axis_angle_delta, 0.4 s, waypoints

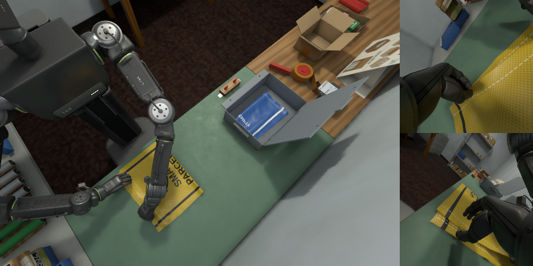R 368 -118 32, 0 24 -97, -1 97 24, 35, tips 12 16 104, 18 63 105, 4 63 105, -11 64 102, -23 66 92. L 559 -103 32, 15 0 -99, -5 100 -1, 0, tips 13 -34 103, 18 -47 104, 4 -46 104, -11 -44 103, -24 -45 91. Base. Camera 691 87 951, -26 23 -94, 67 74 -1

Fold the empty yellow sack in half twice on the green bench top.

right position: 2.9 0.0 0.3; rotation: 1.00 -0.01 -0.03 13.6; thumb: 0.0 0.0 0.0; index: 0.0 0.0 0.0; middle: 0.0 0.0 0.0; ring: 0.0 0.0 0.0; little: 0.0 0.0 0.0
left position: -0.1 0.2 2.3; rotation: 0.98 0.20 0.07 0.6; gripper: 0.0; thumb: 0.1 -0.5 -0.2; index: 0.0 0.2 -0.1; middle: 0.0 0.1 -0.1; ring: 0.0 -0.1 0.0; little: 0.0 0.0 0.0
base: 0.0 0.0 0.0
